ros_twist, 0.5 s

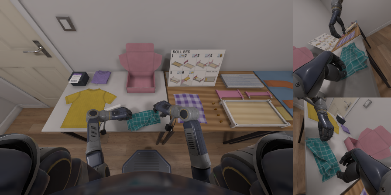R 385 -79 881, 13 8 -99, 66 74 15, 25, tips 15 27 124, 21 67 125, 4 68 125, -12 69 122, -27 71 109. L 384 127 799, 14 -39 -91, -30 86 -42, 5, tips 15 -37 124, 21 -57 125, 4 -57 125, -12 -58 122, -28 -59 110. Base. Head 0 56. Camera 102 0 1486, 56 0 -83, 0 -100 0

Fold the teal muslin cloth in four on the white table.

right_twist: {linear: {x: 0.024, y: 0.003, z: -0.018}, angular: {x: -0.02, y: 0.11, z: -0.54}}
right_gripper: {position: 0.023}
right_thumb: {thumb_x: 0.000, thumb_y: 0.004, thumb_z: 0.000}
right_index: {index_x: 0.000, index_y: -0.002, index_z: 0.000}
right_middle: {middle_x: 0.000, middle_y: -0.004, middle_z: 0.000}
right_ring: {ring_x: 0.000, ring_y: -0.002, ring_z: 0.000}
right_little: {little_x: 0.000, little_y: -0.002, little_z: 0.000}
left_twist: {linear: {x: 0.000, y: 0.000, z: 0.000}, angular: {x: 0.00, y: 0.00, z: 0.00}}
left_gripper: {position: 0.014}
left_thumb: {thumb_x: 0.000, thumb_y: 0.002, thumb_z: -0.001}
left_index: {index_x: 0.000, index_y: 0.000, index_z: 0.000}
left_middle: {middle_x: 0.000, middle_y: 0.000, middle_z: 0.000}
left_ring: {ring_x: 0.000, ring_y: 0.000, ring_z: 0.000}
left_little: {little_x: 0.000, little_y: 0.000, little_z: 0.000}
cmd_vel: {linear: {x: 0.000, y: 0.000}, angular: {z: 0.000}}
head: {pan: 0.00, tilt: 0.00}
